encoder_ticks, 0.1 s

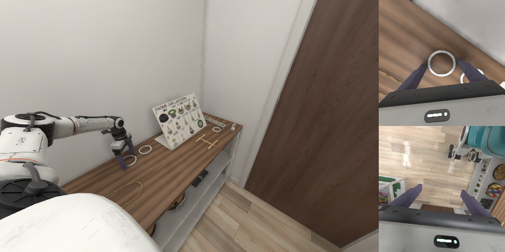R joints 153 69 -115 122 -53 108 -126, 295 -304 376, 0 0 -100, 0 100 0, 128. L joints 39 87 -66 65 100 -64 -76, 315 684 14, 0 0 -100, 78 63 0, 108. Torso joints 397. Base. Head 40 32. Camera 139 58 588, 65 55 -53, 64 -77 0
3787,2830,739,3435,1441,3272,615,128,2490,3037,1294,2782,3187,1316,1182,108,397,0,0,2048,2503,2412

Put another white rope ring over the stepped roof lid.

3787,2830,739,3435,1441,3272,615,128,2489,3037,1294,2782,3187,1316,1182,80,397,0,0,2048,2502,2413
